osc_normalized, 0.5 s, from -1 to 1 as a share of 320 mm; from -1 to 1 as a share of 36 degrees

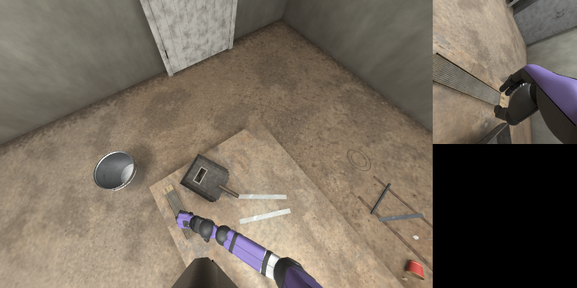R 315 133 167, 36 -21 -91, 56 83 3, 30, tips 15 25 122, 24 70 123, 6 70 122, -9 32 78, -19 32 71. Base. Camera 238 -41 1081, 24 -27 -93, -74 -67 0

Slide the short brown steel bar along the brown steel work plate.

[0.000, 0.000, 0.000, 0.000, 0.000, 0.000, 0.35, 0.000, 0.000, 0.000, 0.000, 0.000, 0.000, 0.000, 0.000, 0.000, 0.000, 0.000, 0.000, 0.000, 0.000, 0.000, -0.446, 0.119, -0.373]
